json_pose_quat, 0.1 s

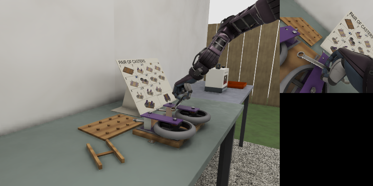R 356 -313 105, 1 3 -100, 87 -49 -1, 4, tips 14 26 91, 15 47 92, 5 38 52, -9 35 47, -18 35 43. Base. Camera 428 514 307, 13 -97 -21, -99 -13 1
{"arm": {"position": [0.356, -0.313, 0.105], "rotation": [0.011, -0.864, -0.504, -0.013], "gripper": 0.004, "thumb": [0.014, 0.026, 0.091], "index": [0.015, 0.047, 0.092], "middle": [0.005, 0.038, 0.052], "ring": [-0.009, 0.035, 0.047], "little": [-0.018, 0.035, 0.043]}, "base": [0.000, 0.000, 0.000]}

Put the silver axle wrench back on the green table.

{"arm": {"position": [0.358, -0.314, 0.120], "gripper": 0.000, "thumb": [0.015, 0.034, 0.088], "index": [0.016, 0.040, 0.088], "middle": [0.005, 0.038, 0.053], "ring": [-0.008, 0.035, 0.047]}}
